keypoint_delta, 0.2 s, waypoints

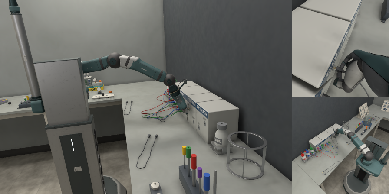R 224 494 1225, 37 75 55, 10 56 -82, 6, tips 16 32 106, 18 61 107, 7 45 62. Base. Camera 588, -2 30 95, 100 8 0

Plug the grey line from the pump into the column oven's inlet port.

R487500498500498503502503495t501499499i500502500m500500501 B500500500
